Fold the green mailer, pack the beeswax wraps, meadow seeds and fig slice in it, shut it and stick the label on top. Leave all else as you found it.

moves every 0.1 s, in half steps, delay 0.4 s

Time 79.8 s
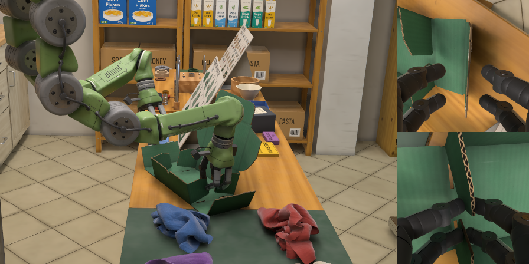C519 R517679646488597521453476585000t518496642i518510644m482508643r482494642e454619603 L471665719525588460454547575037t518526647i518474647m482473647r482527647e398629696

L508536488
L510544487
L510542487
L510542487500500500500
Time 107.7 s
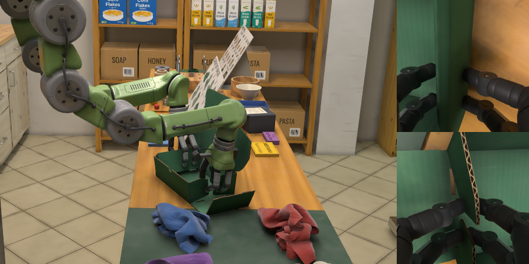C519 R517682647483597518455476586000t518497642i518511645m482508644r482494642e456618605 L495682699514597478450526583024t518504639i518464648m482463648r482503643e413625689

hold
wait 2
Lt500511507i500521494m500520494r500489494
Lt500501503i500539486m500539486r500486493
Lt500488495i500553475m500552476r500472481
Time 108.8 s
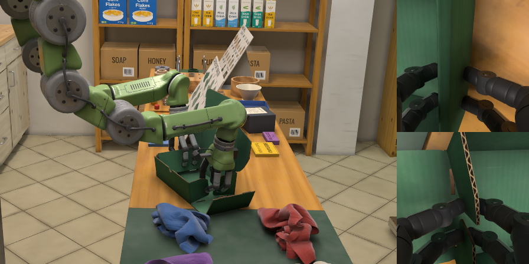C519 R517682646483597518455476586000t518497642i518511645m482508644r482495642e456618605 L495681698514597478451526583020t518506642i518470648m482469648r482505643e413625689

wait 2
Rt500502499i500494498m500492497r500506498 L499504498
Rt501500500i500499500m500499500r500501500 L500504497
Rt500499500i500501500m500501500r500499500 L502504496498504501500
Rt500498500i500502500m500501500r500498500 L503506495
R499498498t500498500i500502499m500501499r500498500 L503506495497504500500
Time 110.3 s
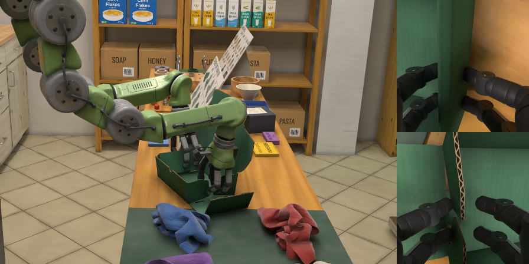C519 R516680647483597518454476586029t518479645i518524646m482522645r482478645e456618605 L497682697513597478453525585018t518505642i518471648m482470648r482504643e415624689

R479444506498500494500t500488500i500512500
R466464528495498494500
R454484548491498495500
R448494560488500494500
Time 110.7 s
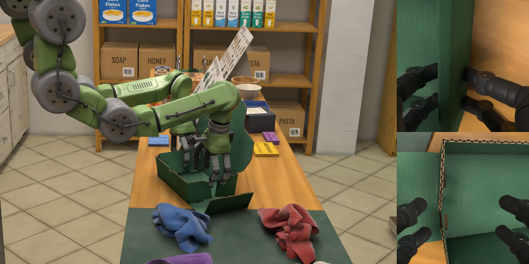C519 R514668646488598518454478586080t518452647i518549647m482548647r482452647e452617604 L497682697513597478453525585018t518505642i518471648m482470648r482504643e415624689

R447498561488500494500
R444498561488500494500
R446498560491500495500
R447496561491500495500
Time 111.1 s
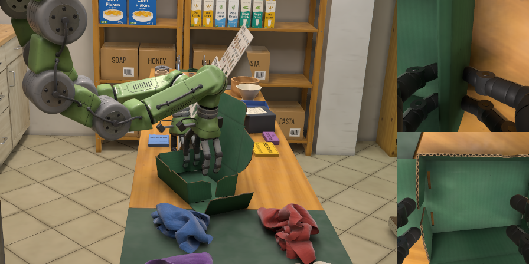C519 R505661655494599512452486587098t518443647i518557647m482557647r482443646e446616606 L497682697513597478453525585018t518505642i518471648m482470648r482504643e415624689

R449500557491500495500 Li500548474r500463473
R458510550492500496500
R470518540
R485514520
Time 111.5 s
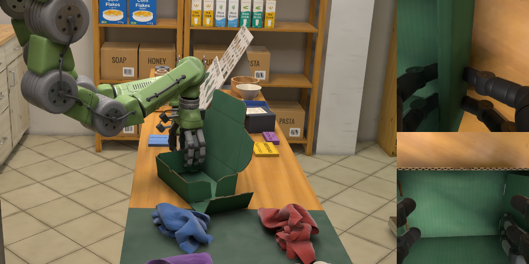C519 R494661667498600504452496588098t518443647i518558647m482557647r482443646e443616612 L497682697513597478453525585018t518505642i518471648m482470648r482504643e415624689

hold
R499500498
hold
hold
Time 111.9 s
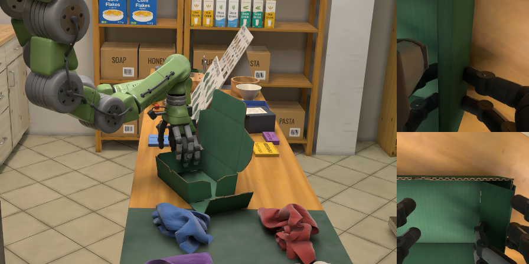C519 R488663676500600500452500588098t518443647i518558647m482557647r482443646e442616616 L497682697513597478453525585018t518505642i518471648m482470648r482504643e415624689

R501510502499504498500
R503520503499508498500
R501520502
R500516500
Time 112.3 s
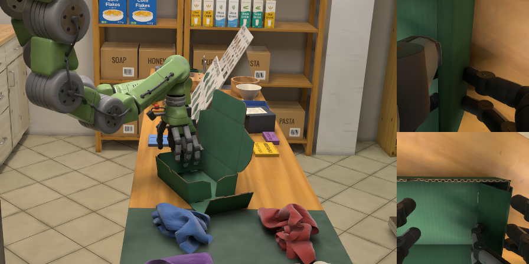C519 R488664676499600500452499588098t518443647i518558647m482557647r482443646e442617616 L497682697513597478453525585018t518505642i518471648m482470648r482504643e415624689

R500512497
R502512493
R502516490
R502518490i500498500
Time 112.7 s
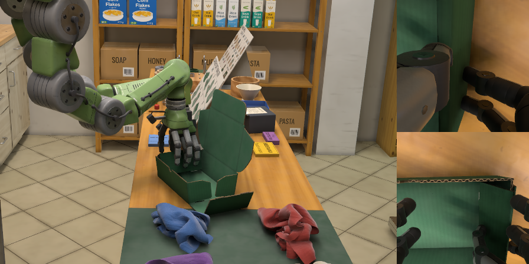C519 R488667676500600500455500589098t518443647i518558647m482557646r482443646e442618616 L497682697513597478453525585018t518505642i518471648m482470648r482504643e415624689

R502520490
R503522487i500496501
R504524486i500495502m500496502
R504528486i500493502
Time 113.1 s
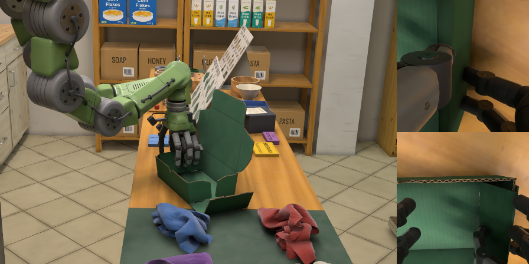C519 R489668676500600502455498589100t518443647i518560646m482559646r482443646e442618616 L497682697513597478453525585018t518505642i518471648m482470648r482504643e415624689

R503530485m500493503
R505532483i500489503m500491503
R505534483i500487503m500489503
R503538482i500486504m500487503
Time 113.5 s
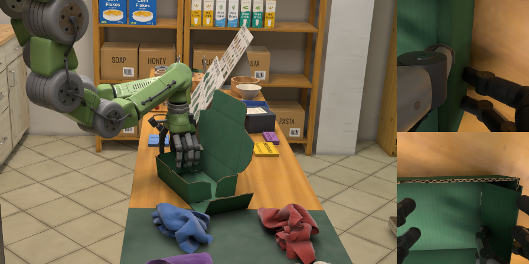C519 R489669675499600504455496589104t518443647i518563645m482562645r482443646e442619615 L497682697513597479453525585018t518505641i518471648m482470648r482504643e415624689

R503540482i500484504m500485503
R503542482i500482504m500484503 Li500548475m500548475r500463472
R502542483i500480504m500482504
Ri500477504m500480504
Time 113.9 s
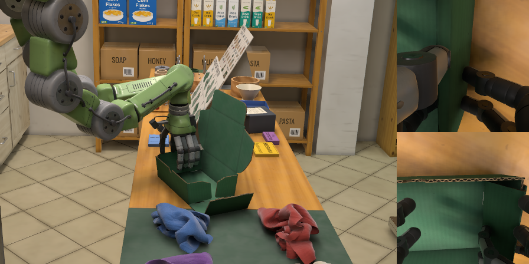C519 R490669674498600506454494589106t518443647i518565645m482565645r482443646e442620613 L497682697513597479453525585018t518505641i518471648m482470648r482504643e415624689

Ri500475504m500477504
Ri500473504m500476504
Ri500471504m500474504 Lt500486492i500538483m500538484r500470480
R502544483i500470504m500472503 Lt500495498i500514497m500514497r500489495
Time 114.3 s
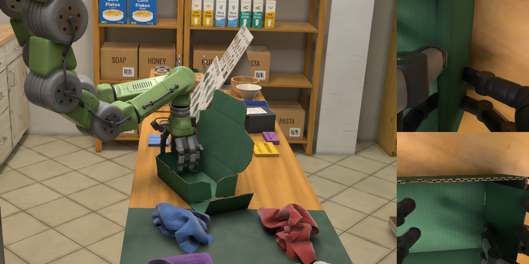C519 R490670673497600508454492589108t518443647i518567644m482566645r482443646e442620612 L497682697513597479453525585018t518505641i518471648m482470648r482504643e415624689

R502548483i500468504m500471503 L499504496t500501500i500499500m500499500r500500501
R502552480i500467504m500470503 L502504493t500501500r500501500
R504556479i500465504m500469503 L505504491498504501500t500501499i500501499m500500499r500502500
R505558478i500464504m500468503 L510502490
R505560478i500463504m500466503 L511500488498504501500t500499500m500502500
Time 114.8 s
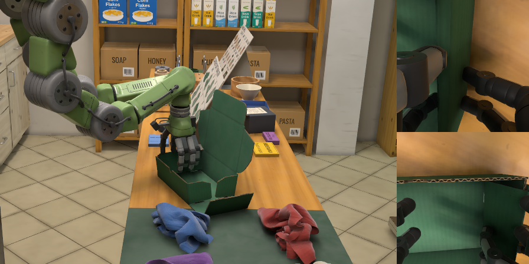C519 R490670674497600509454491588107t518443647i518566644m482565645r482443646e442621612 L497682697513597478453525585020t518505642i518470648m482468648r482504643e415624689

Ri500461503m500465502 L513500487498504501500m500502500r500497500
R504560476i500460503m500464502 L516500487498504501500t501506503i500507498m500506498r500501501
Ri500459503m500463502 L516500487t501501501i500512497m500510497r500495499
R504560476i500458503m500462502 Lt500498500i500513497m500511497r500491497
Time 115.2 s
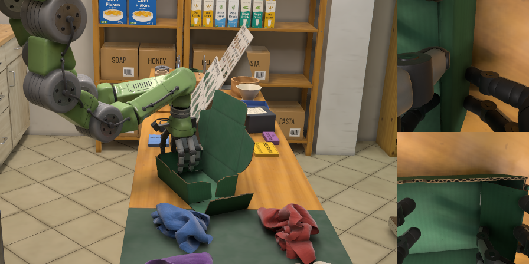C519 R490670674496599511454489588106t518443647i518565645m482564645r482443646e442621612 L497681696513597478455525586026t518510642i518468648m482467648r482509644e416623689

Ri500457502m500461501 Li500508498m500506499
Ri500457502m500461501 Lt500497499i500503499m500502500r500491497
Rm500461500 L509504495t500499500i500499500m500499501r500495499
Ri500457501m500460500 Lt500501500i500498500m500498500r500497499
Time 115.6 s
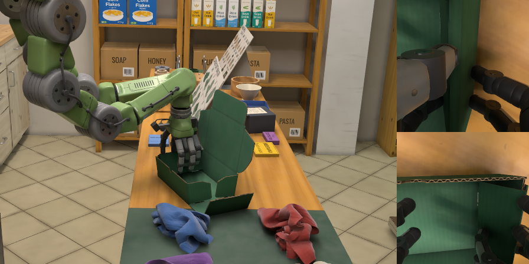C519 R490670674496599512454488588105t518443647i518564645m482563645r482443646e442621611 L498680696512597478456525586025t519514645i518474646m482473646r482513646e418623689

Rm500460500 Lm500498500r500498499
Rm500459500 Lr500497499
L507504499t500489496i500513497m500512497r500482492
Ri500457500m500459499 L504504505t500478489i500528490m500528490r500468481
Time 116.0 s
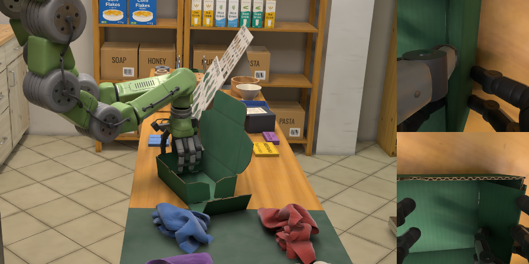C519 R490670674496599512454488588103t518443647i518563645m482561646r482443646e442621611 L498681695512597478456525586024t518514645i518474646m482473646r482512646e418623689

Rm500458499 L504504505t500472483i500539481m500539482r500459471
L504502502i500536482r500463473
L506502501
L504504502m500534484
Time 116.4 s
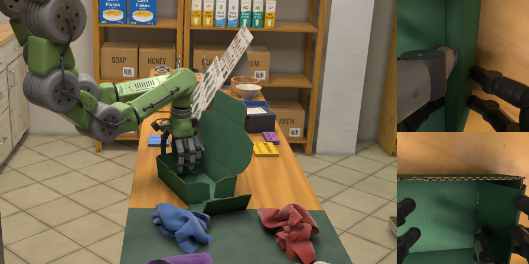C519 R490670674496599512454488588102t518443647i518562646m482560646r482443646e442621611 L498681695512597478456525586020t518512644i518476646m482474646r482510644e418623689

Ri500457500 Lt500479487
L506506501i500535483
Ri500457499 L506508501
L506510501
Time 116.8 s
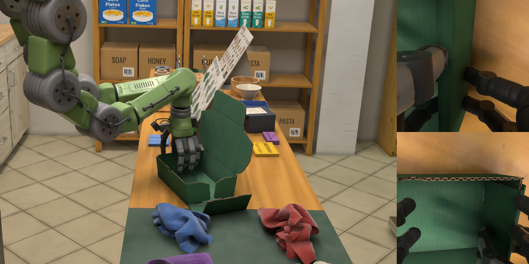C519 R490670674496599512454488588102t518443647i518561646m482560646r482443646e442621612 L498682696512597477456526586012t518506642i518478645m482477645r482505643e417623689

hold
Ri500457499
hold
L506510501
Lt500482489i500530487m500530487r500470479
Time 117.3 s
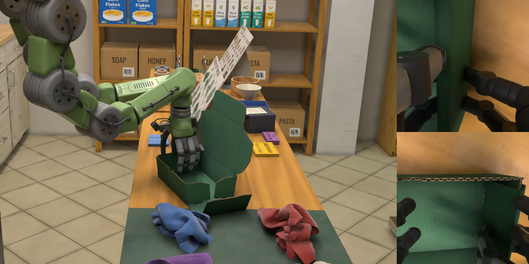C519 R490670674496599512454488588101t518443647i518561646m482560646r482443646e442621612 L497682696512597477456526586012t518506641i518478645m482477645r482505642e417623689

Ri500456499 L506508498t500492496i500514496m500513496r500486493
L509506495t500501500i500500501m500500501r500500501
L511504491i500500499m500500501r500501500
Rm500459499 L511502488i500501499m500501499
L511502488m500502499
Ri500460499 L511500488r500497499
Rm500464499 L509500492i500503500
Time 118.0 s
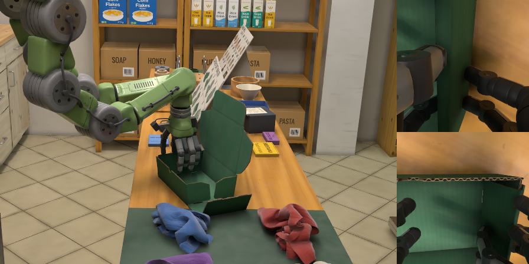C519 R490670674496599512454488588101t518443647i518560646m482559646r482443646e442621612 L498681696512597477456526586017t518508642i518476646m482474646r482507644e417623689

Ri500462499 L508500494t500496498m500503499r500495498
Ri500465500m500468500 Lt500496498i500504500r500495498
Ri500466500 Li500504499m500503499
Ri500467500m500470500 Lt500504503i500504500m500503500r500500501
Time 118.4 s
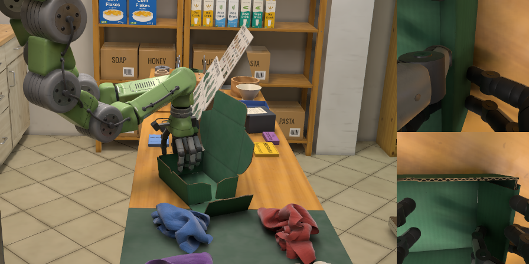C519 R491670674497599512454488588094t518443647i518554646m482553646r482443646e442621612 L499681694512597477456526586019t518509643i518475646m482474646r482509644e418623689

Ri500468501m500471501 L504502502t500494498i500521493m500520494r500485493
Rm500472501 L502502506t500483491i500536483m500535485r500470482
Ri500469502m500473501 L502504509t500476485i500540477m500539479r500463473
Lt500479487i500535480m500534481r500466475
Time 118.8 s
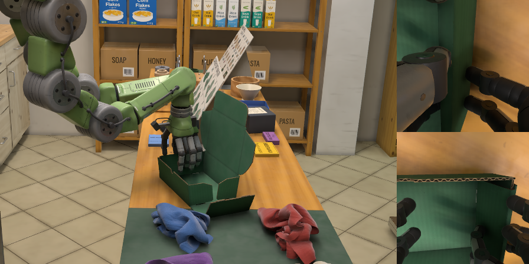C519 R491669674497599511454488588094t518443647i518553646m482552647r482443646e442621612 L499681694512597477456526586018t518509643i518476646m482475645r482509644e418623689

Ri500468502m500472501 L502504506t500481488i500533481m500532482r500468476
Rm500473501 L502504506t500482489r500468477
Ri500468501 L504506505
Ri500468501m500474501 L504508505
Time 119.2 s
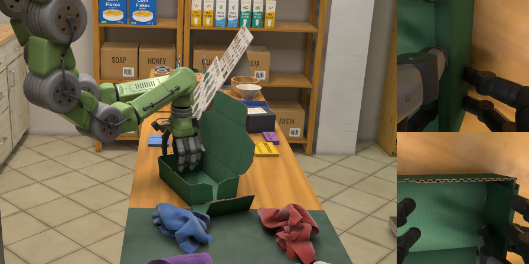C519 R491670674497599512454488588096t518443647i518556647m482554647r482443646e442621612 L498681695512597477456526586005t518505641i518484644m482483644r482505643e418623689

Ri500469501
Rm500475501 L504510505
hold
hold
R498550481i500470502m500476502
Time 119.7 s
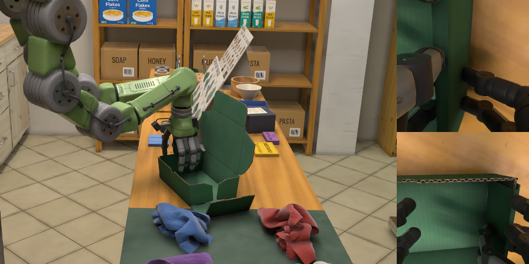C519 R491670673496599511455488588097t518443647i518556647m482555647r482443646e442621612 L498682695512597477456526586005t518504641i518484644m482483644r482504642e418623689

R496536483474504493500
R496524485m500477501
R497514487i500472501
R496502488i500473500m500479500
R498494488i500475499m500481500
R498498491i500481499m500494500 Lt500485490i500535479
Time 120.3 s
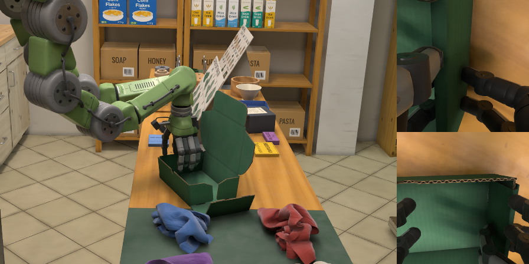C519 R491669673497600508457491590095t518443647i518555648m482554648r482443646e442620612 L498682695512597477456526586004t518504641i518484644m482483644r482503642e417623689

Ri500512499m500516499 Li500534481
Ri500524499m500520499
Ri500523498m500516498
R499500498499500498500i500514498
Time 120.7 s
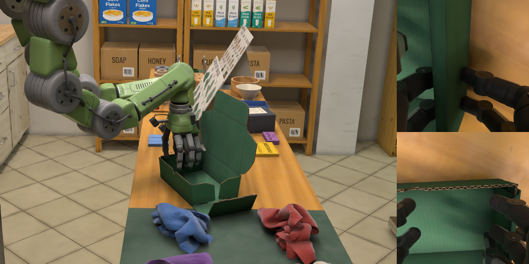C519 R490667672498600502457497590073t518443647i518532648m482536648r482443646e442619613 L499682695512597477456526586004t518503641i518483644m482483644r482504642e417623689

Rm500504499
R505490491t500512500i500494500m500495500r500506500
R515470475t500516500i500488500m500489500r500512500
R529466456504500502500t500512500i500488500m500488500r500513500
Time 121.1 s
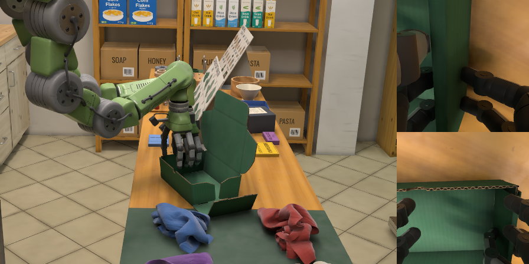C519 R490667672499600500456500590094t518443647i518553647m482555647r482443646e442619614 L499682695512597477456526586004t518503641i518484644m482483644r482503642e417623689

R543478442507500502500i500488500m500488500r500513500
R552492434508500504500i500488500m500488500r500512500e513490474 Le500502500
R555498432507500505500t500502500i500490500m500489500r500510500
R558500432507500505500t500505500i500495500m500495500r500505500
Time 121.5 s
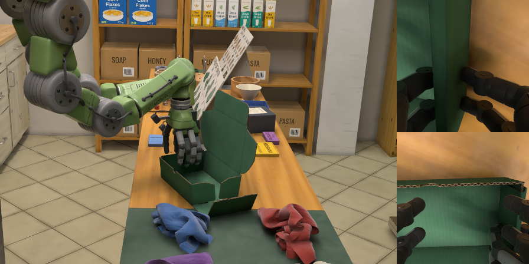C519 R493662667500600501456499590073t518457647i518546647m482547647r482453646e442617612 L499682695512597477456526586004t518503641i518484644m482483644r482503642e417623689

R558504435508500504500i500497500m500496500r500503500
R559506436508500504500t500505500r500502500
R561506435508500504500t500505500
R549504450507500502500t500506499i500491499m500491499r500509499
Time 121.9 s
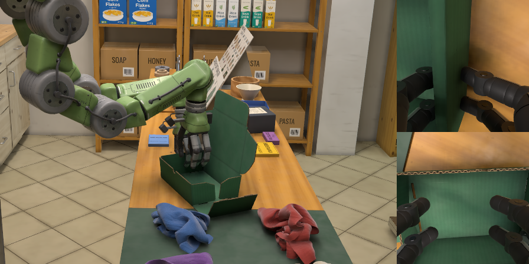C519 R503661655497600507456493590060t518459647i518535647m482536647r482464646e444616607 L499682695512597477456526586004t518503641i518484644m482483644r482503642e417623689

R523502474t500502500i500499500m500499500r500501500
R503500495
Rm500504500
Ri500502500
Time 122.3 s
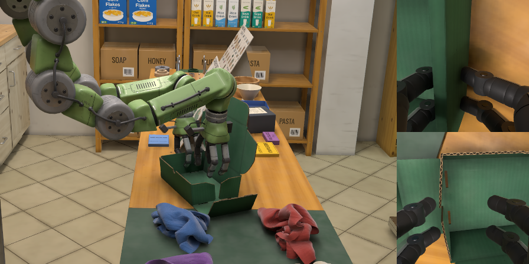C519 R516662641493599513456485589051t518466647i518533647m482533647r482467646e450615603 L499682695512597477456526586004t518503641i518484644m482483644r482503642e417623689

Rr500499500
hold
R498500501
hold
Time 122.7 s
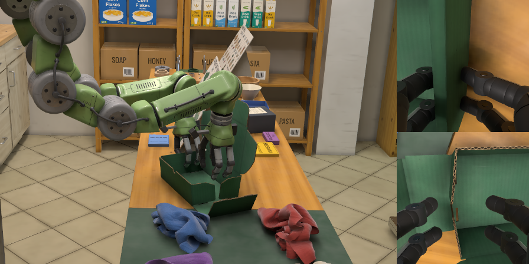C519 R517663640493599514456485589049t518467647i518532647m482533646r482468646e452615602 L499682695512597477456526586004t518503641i518484644m482483644r482503642e417623689

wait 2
R508524501t500506500i500494500m500495500r500505500
R516546500501498502500t500512500i500489500m500489500r500511500
R514556499501496502500t500503500i500498500m500498500r500502500
R506552498t500510498i500486497m500486497r500514497
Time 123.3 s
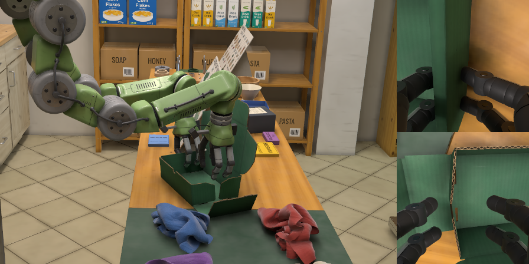C519 R517663640493599514456485589050t518467647i518533647m482533646r482467646e452615603 L499682695512597477456526586004t518503641i518484644m482483644r482503642e417623689

R502548499t500503500i500498500m500498500r500502500
R499544498t500504500i500496501m500496501r500504501
R498526501t500508498i500490498m500490498r500510498
R497510500t500518493i500475490m500475490r500524490
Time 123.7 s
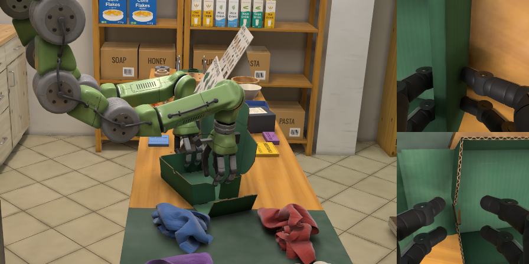C519 R520670640492599514455484588035t518475647i518526647m482526646r482474646e454617603 L499682695512597477456526586004t518503641i518484644m482483644r482503642e417623689

Rt500498500i500502500m500501500r500498500
hold
Rt500488504i500515505m500515505r500485505
Rt500496502i500506502m500506502r500494502
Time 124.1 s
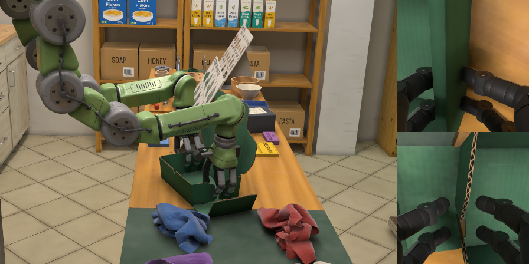C519 R520679640492599514455484588022t518481646i518519646m482520646r482481646e454619603 L499682695512597477456526586004t518503641i518484644m482483644r482503642e417623689

Rt500504501i500497501m500497501r500503501
Ri500495500
Rt500506500i500494500m500495500r500505500
Rt500506500i500494500m500494500r500506500
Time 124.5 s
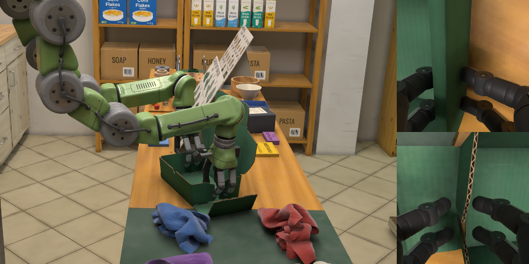C519 R520679640492599514455484588024t518479646i518520646m482520646r482480646e453620603 L499682695512597477456526586004t518503641i518484644m482483644r482503642e417623689

Rt500506500i500495500m500494500r500505500
Rt500506500i500494500m500494500r500505500
Rt500506500i500494500m500494500r500506500
Rt500506500i500494500m500494500r500506500
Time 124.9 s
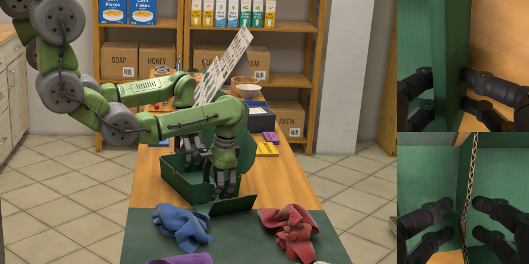C519 R520679640492599514455484588017t518483647i518517647m482517647r482482647e453620603 L499682695512597477456526586004t518503641i518484644m482483644r482503642e417623689

Rt501505500i500494500m500494500r500506500
Rt501502499i500498499m500497499r500504499
Rt500513493i500481490m500483491r500518491
Rt500525484i500466477m500468478r500532478
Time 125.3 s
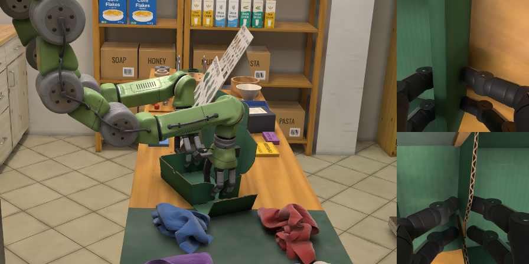C519 R520679640492599514455484588003t518491647i518510647m482510647r482488647e453620603 L499682695512597477456526586004t518503641i518484644m482483644r482503642e417623689

Rt500531478i500457466m500459467r500541468
Rt500530479m500460468
Rt500529480m500460469r500539470
Rr500539471
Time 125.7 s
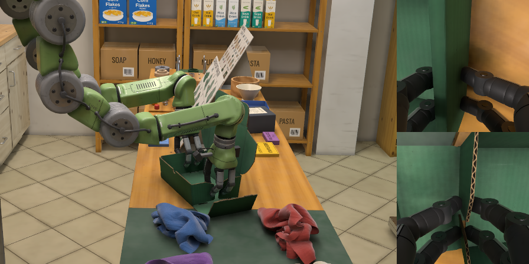C519 R520679640492599514455484588000t518494647i518508647m482507647r482492647e453620603 L499682695512597477456526586004t518503641i518484644m482483644r482503642e417623689

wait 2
R498500501 L497508497t500491495i500518493m500517493r500483490
R500502500 L499506496t500501500i500501500m500501500r500499500
R500506500 L501504494t500499500i500501500m500501500r500499500
R500508500 L502504493
R499510498 L504504492t500509504i500498501m500497502r500506503
R497514500 L504502492t500506503i500503500m500502500r500500501
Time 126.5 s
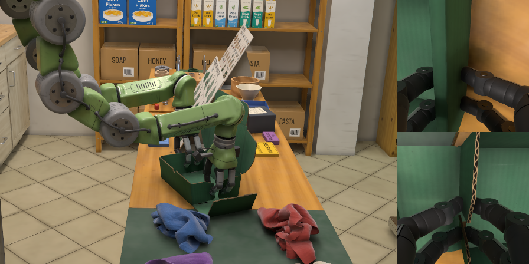C519 R520679640492599514455484588000t518496646i518508646m482506646r482494645e453620603 L499682695512597477456526586005t518504641i518483644m482483644r482504642e418623689

R496518498 Lt500500501i500508499m500507499r500494499
R497520497 L502502496i500510498m500509498r500491497
Lt500497499i500506498m500506499r500492497
Ri500458468 Lt501500500i500500499m500499500r500495498
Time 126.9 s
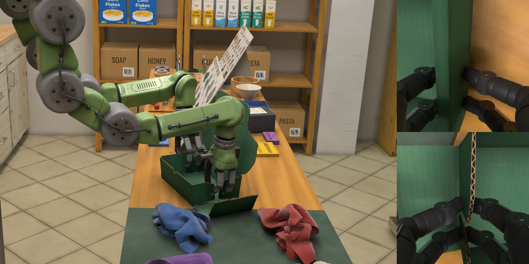C519 R520680640493599514455484588000t518496646i518508646m482506646r482494645e453620603 L500681695512597477456526586011t518508643i518481645m482480645r482507644e418623689

Lt500501500i500497501m500496501r500498499
Lt500502501i500496501m500495501r500499500
Lt500502501i500497501m500496501r500499500
hold
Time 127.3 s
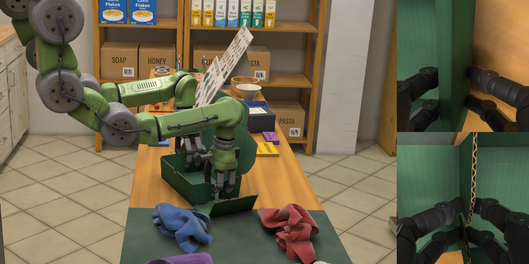C519 R521680640493599514455484588000t518496645i518508646m482506646r482494645e454620603 L500682694512597477456526586008t518510645i518486644m482486644r482509645e419623689

R496518498498500501500 Lt500492497i500512496m500512496r500486494
L500504500t500481490i500528487m500528487r500472484
Lt500473483i500539476m500539477r500460472
Li500532480m500532481
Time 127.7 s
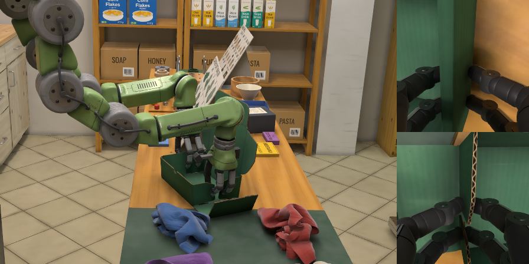C519 R521680640493599515455484588000t518496645i518508646m482506646r482494645e454620603 L500681694512597477456526586015t518512646i518481646m482481646r482511645e419623689

L502500496t500478486i500532480r500464474
L502502496499500498500
hold
hold
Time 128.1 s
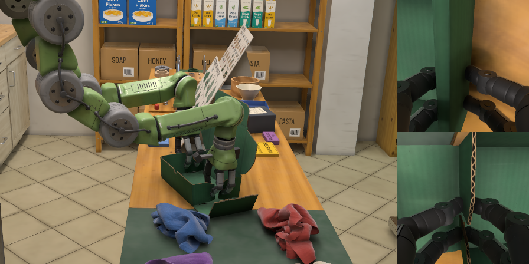C519 R520680640493599514455484588000t518496645i518508646m482506645r482494645e453620603 L500682694512597477456525586004t518507643i518488644m482487643r482507643e418623689

hold
R496520498 L502498496t500485492i500523488m500522489r500475485
R496522498498500504500 L503496495t500496498i500506498m500506498r500493497
R495524497 Lt500501500i500499500m500499500r500501500
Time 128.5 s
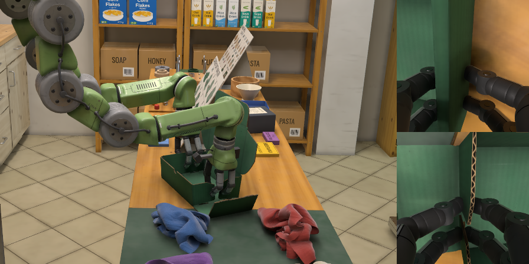C519 R521680640494599514455484588000t518496645i518508646m482506646r482494645e453620603 L500682694512597478456526586003t518507643i518488643m482487643r482506643e418623689

R493526495497500505500
R493528495496500508500
hold
R492530494497498505500 Lt500497499i500502499m500502499r500497499
Lr500496499
